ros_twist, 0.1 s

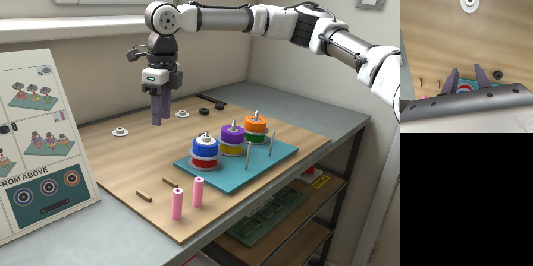R 742 165 98, -1 0 -100, 40 -91 0, 38. Base. Camera 185 676 404, 59 -70 -41, -74 -67 7

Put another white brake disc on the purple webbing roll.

twist: {linear: {x: 0.220, y: 0.028, z: -0.053}, angular: {x: 0.00, y: 0.00, z: 0.00}}
gripper: {position: 0.038}
cmd_vel: {linear: {x: 0.000, y: 0.000}, angular: {z: 0.00}}
